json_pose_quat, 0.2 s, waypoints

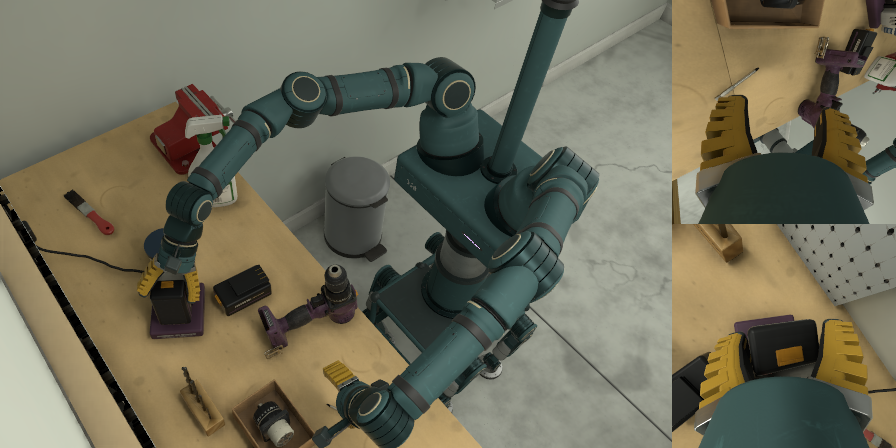R 835 -135 124, 53 26 -80, 78 -52 35, 67. L 685 238 127, -9 -60 -79, -10 -79 61, 65. Camera 998 565 1234, -39 -46 -80, -79 61 3
{"right": {"position": [0.835, -0.135, 0.124], "rotation": [0.026, 0.815, 0.488, 0.312], "gripper": 0.067}, "left": {"position": [0.685, 0.238, 0.127], "rotation": [0.322, 0.944, -0.061, -0.027], "gripper": 0.065}}

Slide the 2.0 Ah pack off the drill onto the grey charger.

{"right": {"position": [0.834, -0.134, 0.125], "rotation": [0.022, 0.815, 0.487, 0.314], "gripper": 0.086}, "left": {"gripper": 0.063}}
